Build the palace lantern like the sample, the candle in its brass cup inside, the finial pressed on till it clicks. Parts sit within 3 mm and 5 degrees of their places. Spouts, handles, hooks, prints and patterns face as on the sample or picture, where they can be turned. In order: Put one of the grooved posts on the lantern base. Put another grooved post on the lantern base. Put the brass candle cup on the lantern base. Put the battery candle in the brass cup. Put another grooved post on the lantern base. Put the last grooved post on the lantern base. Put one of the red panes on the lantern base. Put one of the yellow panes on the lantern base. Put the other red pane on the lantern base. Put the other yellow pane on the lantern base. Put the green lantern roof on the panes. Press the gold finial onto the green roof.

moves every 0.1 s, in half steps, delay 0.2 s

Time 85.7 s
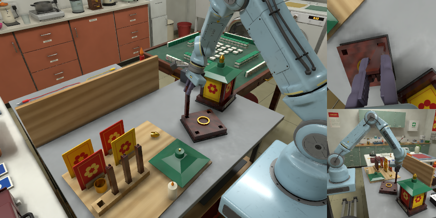C537 R520627450465593487469502595015e549521402

R498532499
R498540499
R498542499
R500530500
R503516500
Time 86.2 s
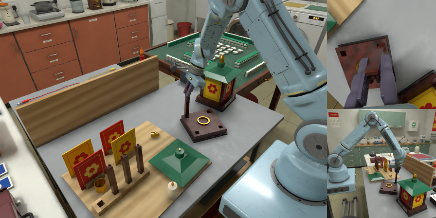C537 R520629450465593487469502595016e548522404

hold
R502514501
hold
hold
R502508501
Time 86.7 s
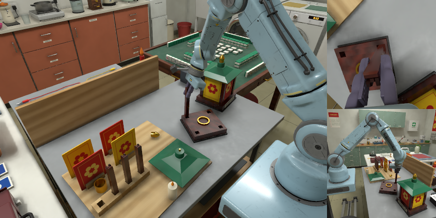C537 R520630450464593487469502595015e548523404

R502502501
R502494501
R502486501
R502482501
R500486500
